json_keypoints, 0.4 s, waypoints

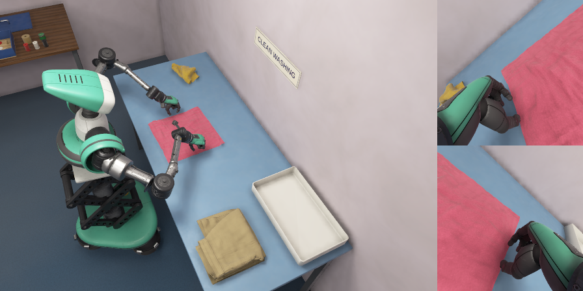R 543 -128 842, 1 -1 -100, 100 7 1, 20, tips 15 22 124, 15 72 126, 7 44 74, -10 40 66, -21 39 60. L 515 194 842, 1 0 -100, -100 -7 -1, 20, tips 15 -23 124, 15 -71 126, 7 -44 74, -10 -40 66, -21 -39 60. Base. Camera 124 -1248 2320, 28 57 -77, 91 -42 2
{"right": {"points": [542.1, -127.4, 962.4, 523.2, -129.4, 842.3, 563.3, -126.7, 842.6], "thumb": [15.1, 22.4, 124.4], "index": [15.1, 71.5, 125.7], "middle": [6.7, 43.5, 74.0], "ring": [-9.6, 39.9, 66.3], "little": [-21.1, 39.0, 59.7]}, "left": {"points": [514.7, 194.1, 962.3, 495.5, 192.5, 842.2, 535.2, 195.3, 842.4], "thumb": [15.3, -22.6, 124.5], "index": [15.4, -71.2, 125.5], "middle": [6.6, -43.7, 74.2], "ring": [-10.0, -40.1, 66.2], "little": [-21.1, -38.9, 59.7]}, "base": [0.0, 0.0, 0.000]}

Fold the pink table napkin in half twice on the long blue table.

{"right": {"points": [542.1, -126.5, 934.3, 523.4, -128.4, 814.1, 563.4, -125.7, 814.5], "thumb": [15.2, 22.4, 124.7], "index": [15.0, 71.8, 125.6], "middle": [6.6, 43.7, 74.1], "ring": [-9.7, 39.9, 65.6], "little": [-21.3, 39.8, 58.8]}, "left": {"points": [514.3, 192.9, 934.2, 495.5, 191.3, 814.0, 535.3, 194.0, 814.4], "thumb": [14.9, -23.2, 124.5], "index": [15.3, -71.3, 125.5], "middle": [6.5, -43.8, 73.6], "ring": [-10.1, -40.1, 66.3], "little": [-20.7, -39.0, 59.7]}}
